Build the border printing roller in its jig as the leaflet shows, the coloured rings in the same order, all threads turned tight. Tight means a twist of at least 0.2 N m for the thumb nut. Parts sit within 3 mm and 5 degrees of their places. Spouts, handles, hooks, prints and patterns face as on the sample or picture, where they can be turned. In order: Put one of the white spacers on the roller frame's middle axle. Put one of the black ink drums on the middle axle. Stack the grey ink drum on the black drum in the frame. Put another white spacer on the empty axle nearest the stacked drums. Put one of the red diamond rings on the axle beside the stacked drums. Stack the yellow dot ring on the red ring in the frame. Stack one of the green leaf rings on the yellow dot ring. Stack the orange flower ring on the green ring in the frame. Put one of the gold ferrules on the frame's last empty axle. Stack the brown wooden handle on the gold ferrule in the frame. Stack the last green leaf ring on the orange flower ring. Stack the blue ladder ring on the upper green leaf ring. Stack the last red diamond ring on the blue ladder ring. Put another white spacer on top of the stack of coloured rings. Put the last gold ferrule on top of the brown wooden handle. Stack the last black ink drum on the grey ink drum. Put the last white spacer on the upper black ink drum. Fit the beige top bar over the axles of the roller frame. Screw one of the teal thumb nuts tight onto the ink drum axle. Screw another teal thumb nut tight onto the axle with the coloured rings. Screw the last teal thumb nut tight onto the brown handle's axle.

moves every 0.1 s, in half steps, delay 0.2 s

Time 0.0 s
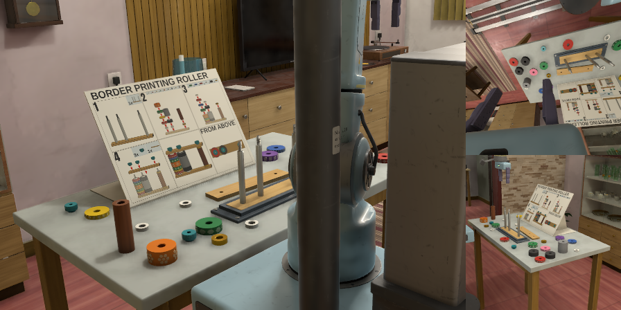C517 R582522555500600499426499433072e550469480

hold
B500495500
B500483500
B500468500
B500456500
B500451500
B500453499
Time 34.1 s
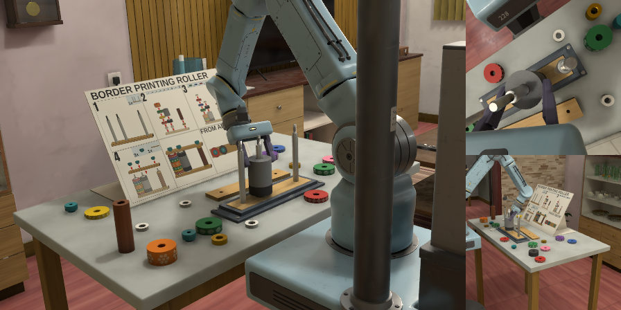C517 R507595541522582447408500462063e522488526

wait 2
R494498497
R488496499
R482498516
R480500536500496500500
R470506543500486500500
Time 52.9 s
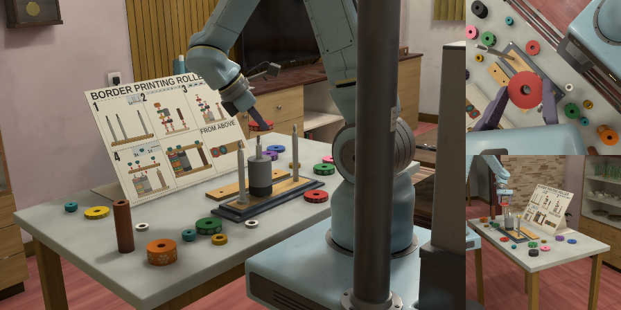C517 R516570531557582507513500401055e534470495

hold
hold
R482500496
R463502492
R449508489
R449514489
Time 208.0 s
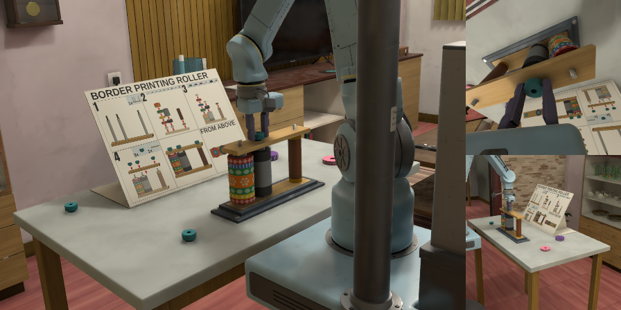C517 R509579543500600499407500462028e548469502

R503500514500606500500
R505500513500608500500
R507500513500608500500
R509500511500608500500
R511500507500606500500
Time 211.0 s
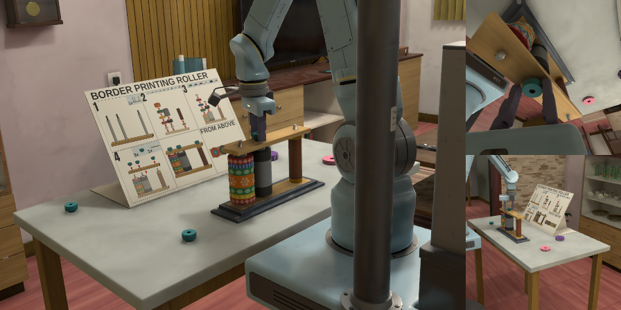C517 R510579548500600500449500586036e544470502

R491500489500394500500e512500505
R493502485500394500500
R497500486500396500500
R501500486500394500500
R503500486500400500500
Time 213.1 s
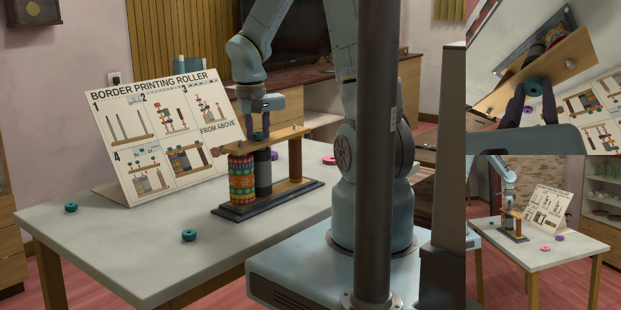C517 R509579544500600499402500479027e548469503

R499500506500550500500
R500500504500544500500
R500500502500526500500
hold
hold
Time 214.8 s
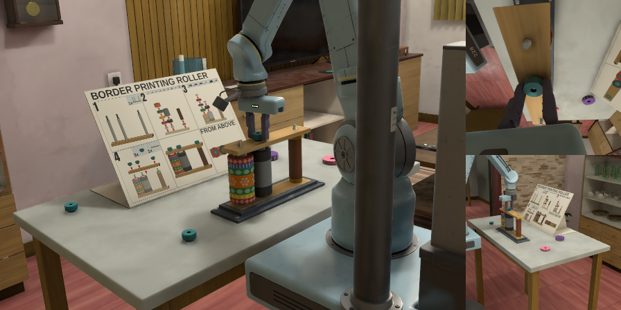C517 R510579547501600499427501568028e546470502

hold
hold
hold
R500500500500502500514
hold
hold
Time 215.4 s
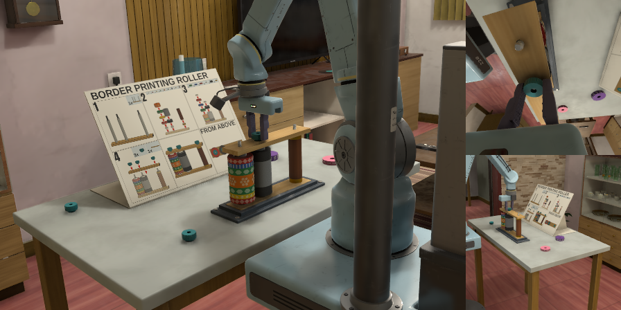C517 R510579547501600499432501573028e545470502

hold
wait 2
R496498504
R489496507
R478488494
R466478475500496500500
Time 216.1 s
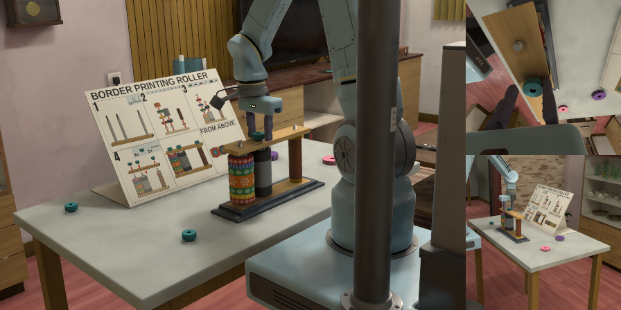C517 R509579548501600499433501574042e545470503

R447472461502486500500
R428472455502472500500
R412482456500460500500
R403494465498452500500
R398504478498446500500
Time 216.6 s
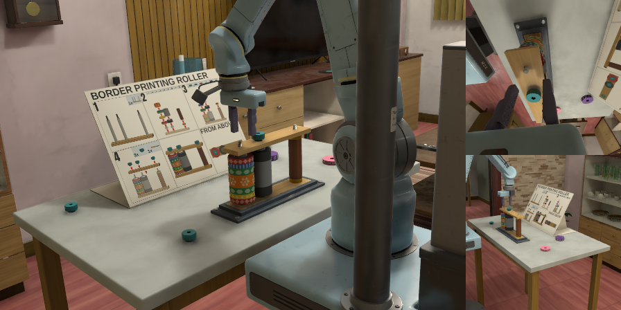C517 R495573539501600500422501563042e541469498

R397506488500442502500
R396508496500438502500e447532549
R395510502500434500500e443538555
R397512506500432500500
R397512504500430502500
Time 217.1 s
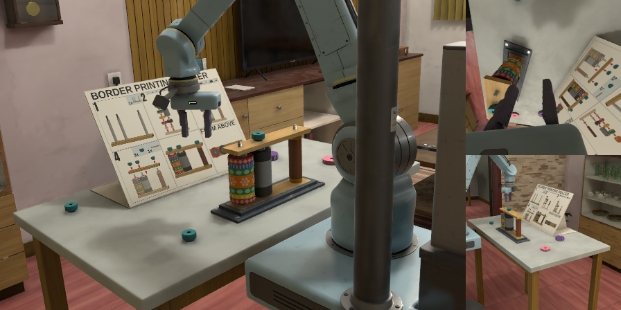C517 R467574535501600499401501513042e527477510

R399512507500428502500
R401512509500428500500
R405512509502430500500
R405514509502428502500
R405518511500428502500
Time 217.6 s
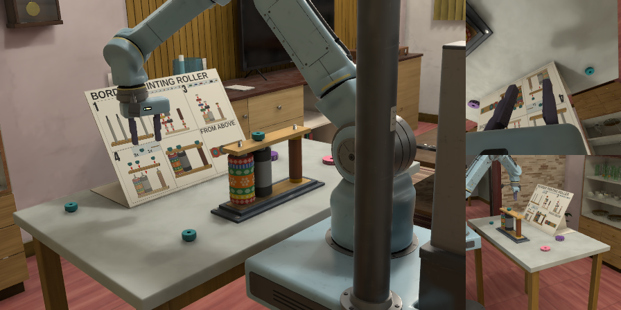C517 R439577537501600499415500447042e509492521

R406524515500428500500
R406534515500428500500
R406544513500432502500
R416558514500436502500
R428570515500438500500
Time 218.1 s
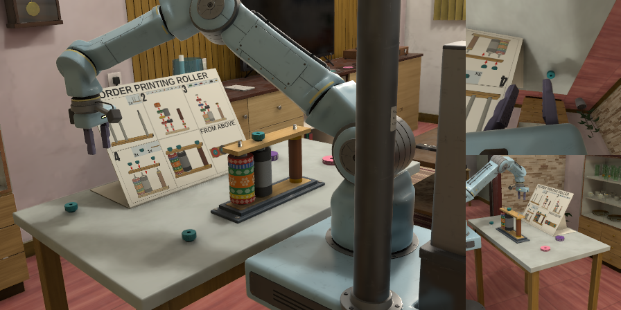C517 R413584540501600499468499405042e488516525

R451574513502450500500
R471570507502462502500
R487552505500474502500
R498536502500484500500
R500522500500490500500
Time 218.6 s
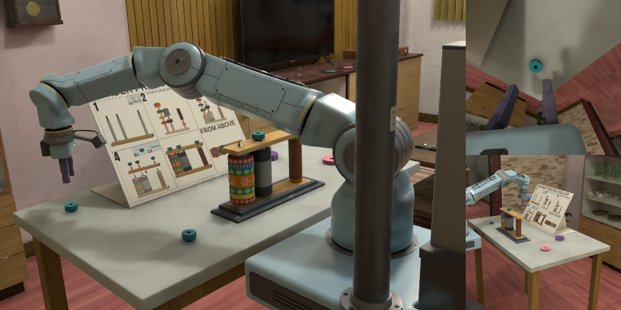C517 R398602543501600499515499401042e476537523

R500516500500494502500
hold
hold
hold
hold
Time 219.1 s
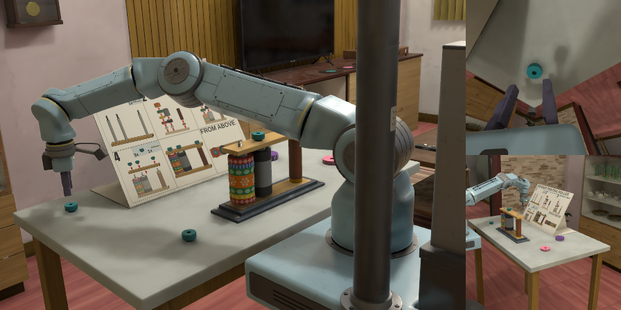C517 R398607543500600499522499403042e476539524

hold
R502516500500500498496
R502532502e499522508
R500542502500500500500
R500542500
R500534498
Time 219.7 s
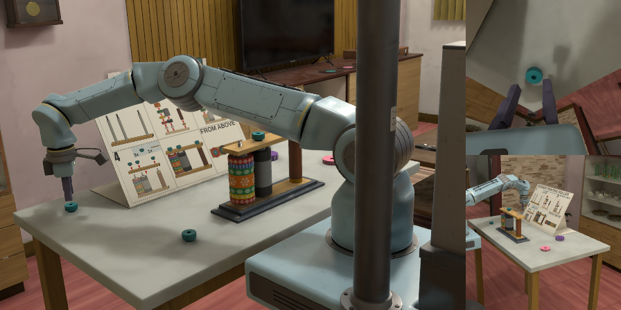C517 R399613543501600499522499402038e476542525

R500524500
R500512502
hold
hold
hold
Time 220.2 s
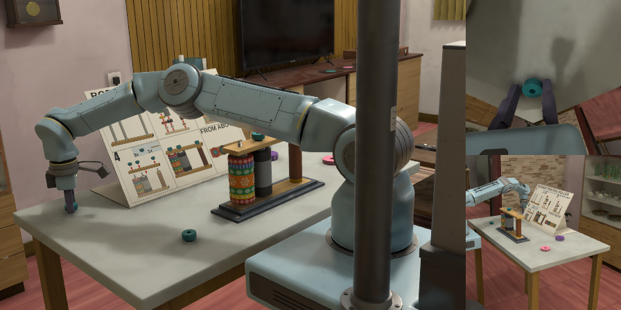C517 R398618543500600499522499402038e475545526

hold
R500500500500500500485
hold
hold
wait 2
R500500500500500500493
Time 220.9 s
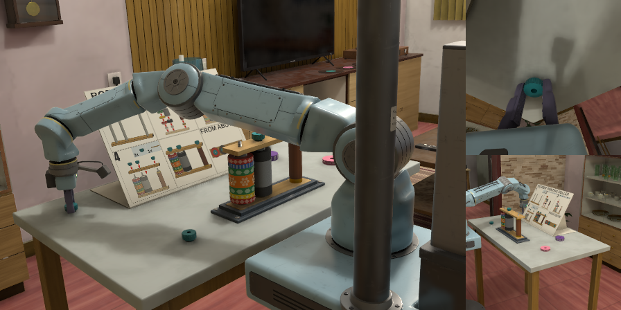C517 R398618543500600499522499402027e475545526

R500500500500500500504
hold
hold
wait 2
R509486493500496500500
R521472488500490500500
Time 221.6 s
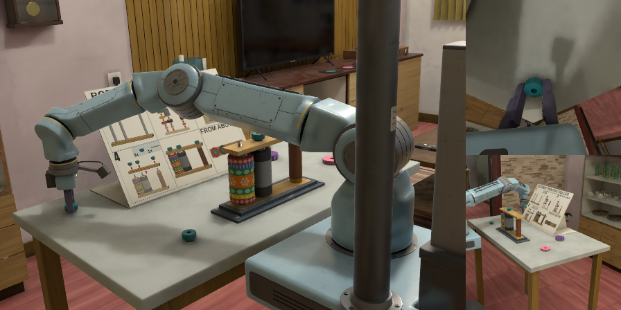C517 R398618543500600499522499402027e475545526

R542458484500482500500
R560456480500476500500
R576454479500470500500
R586456480500466500500
R590458480498462500500e576422525
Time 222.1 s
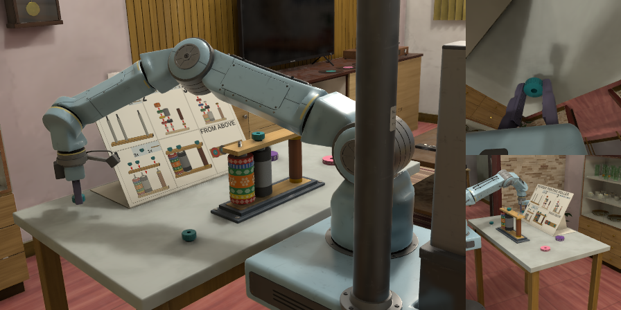C517 R409609539500600500537500407027e487525531

R592458481498460498500e578430523
R592460485500458498500
R594460487500456500500
R593460491498456500500
R591460493498458498500
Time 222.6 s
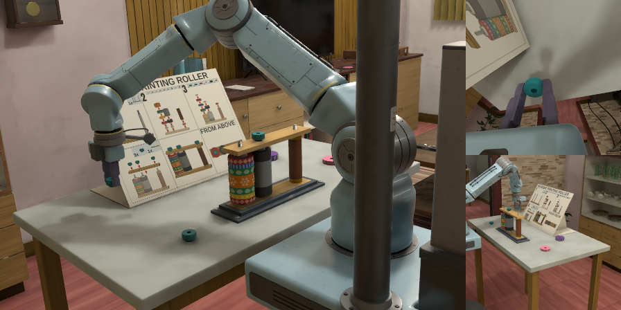C517 R434597534500600500569500427027e508505536

R593458495500458498500
R591456499500458500500
R592456503498460500500e591454495
R590456504498462500500e591460491
R590456506500464500500e592460481
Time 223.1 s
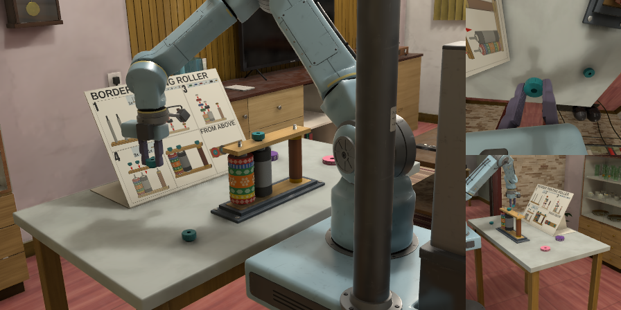C517 R460586533500600500592500461027e532490534

R592454507500468500500
R590458508498480498500
R590462506498490498500
R582470504
R570478503
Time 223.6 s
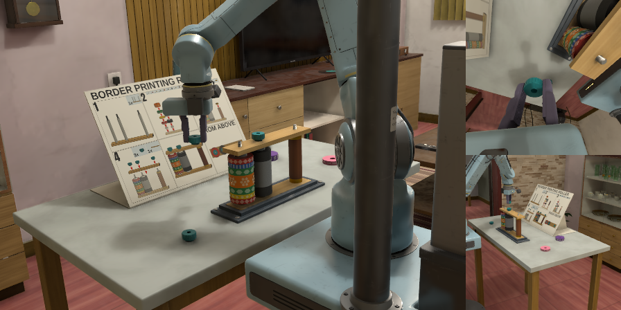C517 R485574534500600500599500487027e556479525

R550488501500500500500
R532494499e528494485
R520498500
R514502501
R508502501
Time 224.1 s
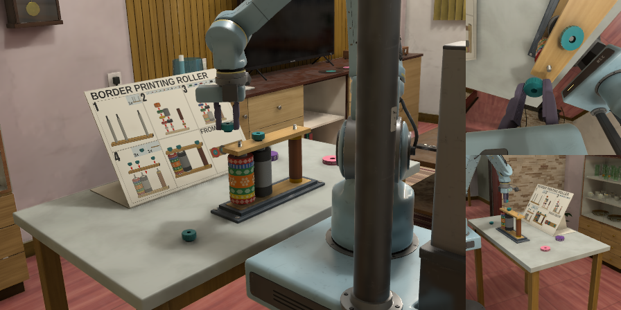C517 R500570534500600500599500488027e567475517

hold
hold
hold
hold
R504500500500488500500
R510502501500474500500
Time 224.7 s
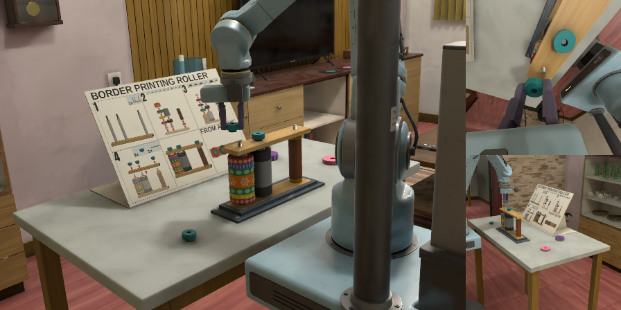C517 R501570534500600500599500488027e567474517

R514506503500460500500
R514510505500448500500
R509514507500444500500
R505516507500448500500
R502514504500464500500
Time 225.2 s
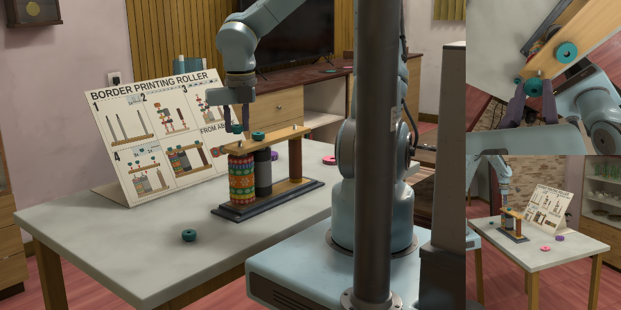C517 R504572536499600500596501528027e572478522

R500512502500478500500
R500514500
R500516500500498500500
R500516500
R500514500
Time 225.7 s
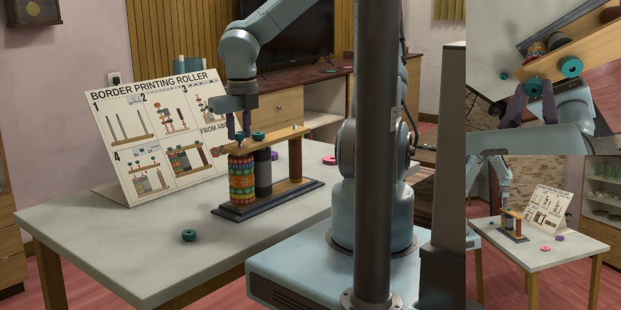C517 R504576536499600500589501546027e573481527

hold
R500502500500500500500
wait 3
R500500498500516500490
R500500496500536500500
R501500494500562500500
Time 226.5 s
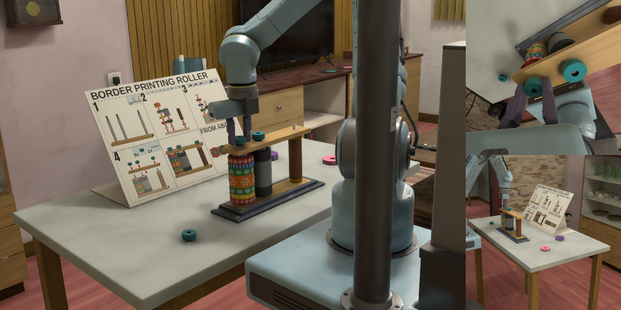C517 R504578536500600500589501545027e572481527

R501500490500584500500
R499500488500598500500
R497500488500606500500
R495500489500610500500
R493500489500608500500
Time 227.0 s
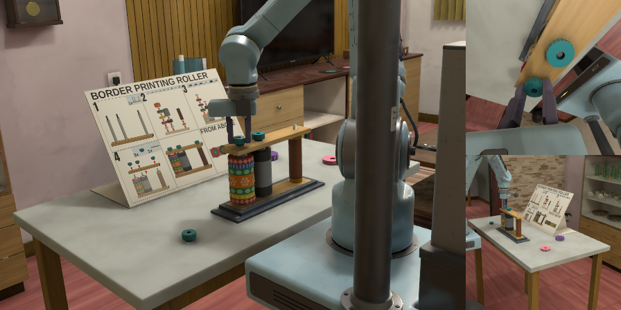C517 R505578534500600500596500474027e565474517

R491500491500608500500e469486467
R488500495500608500500
R488500497500610500500
R486500499500610500500
R488500501500610500500
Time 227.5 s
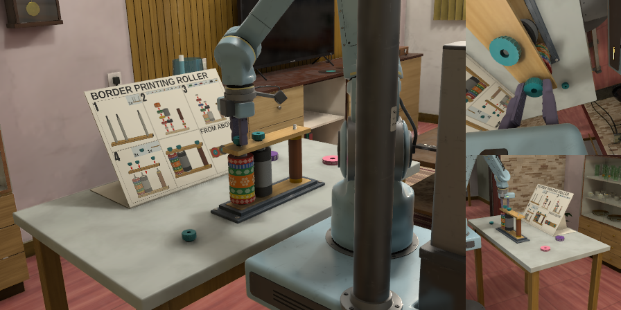C517 R502578531500600499526499403027e556470507

R487500505500610500500
R489500507500610500500
R491500509500608500500
R491500511500610500500
R495500512500610500500e488502499
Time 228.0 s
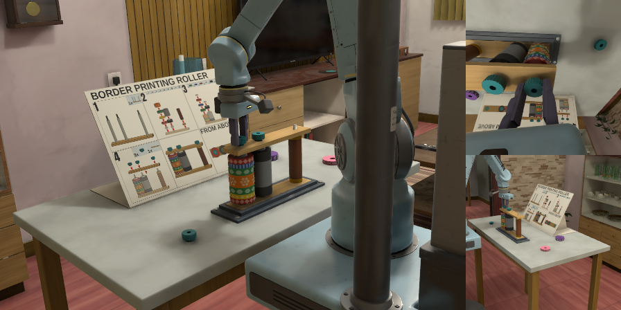C517 R499578532500600499430500429027e549469503

R497500512500608500500e490502499
R499500514500610500500e488500497
R503500512500608500500e488500495
R505500513500610500500e491500493
R507500511500610500500e491500491
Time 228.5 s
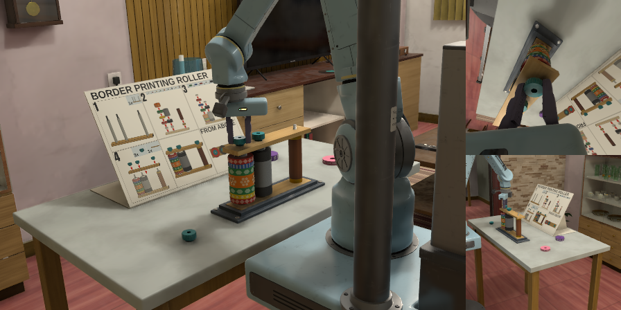C517 R498578535500600499403500525027e546470502

R509500509500610500500e493498491
R509500507500610500500
R512500505500608500500
R512500501500606500500
R512500499500606500500
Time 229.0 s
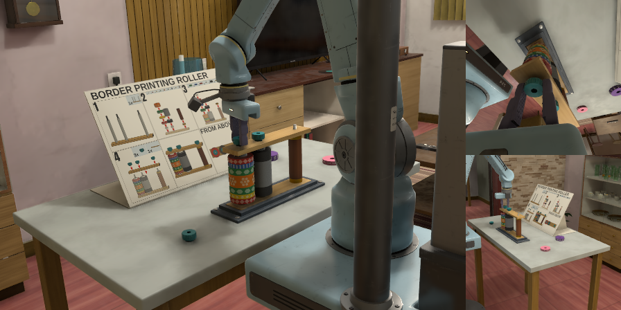C517 R501579538500600499474501596027e543469500

R510498497500600500500
R508498497500592500500
R506498497500572500500
R504498496500548500500
R502498498500526500500
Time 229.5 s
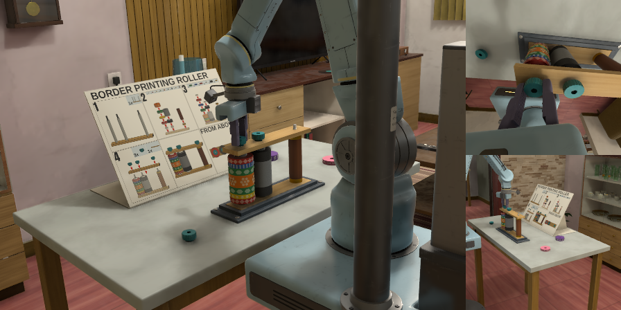C517 R504579537501600499562500579027e542468496

R500498500500508500500
hold
hold
R500498502500484500510
R499498506500464500509
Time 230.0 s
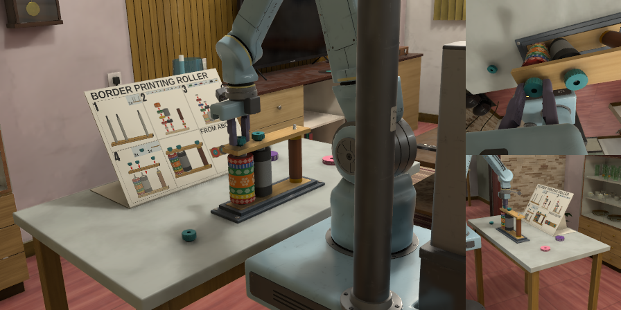C517 R504579537501600499574500567027e542468496

R495500508500440500500
R491502505500418500500
R487500505500404500500e506504517
R486500503500394500500e508504519
R486500501500392500500
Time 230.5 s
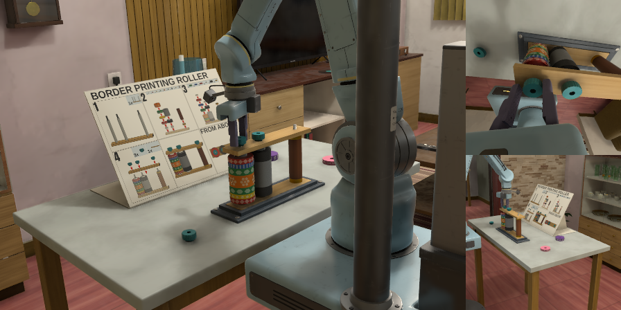C517 R503578538501600500530500595036e543469498

R486500495500394500500
R489500493498392500500
R489500491498390500500
R489500489500392500500
R493500487502390500500
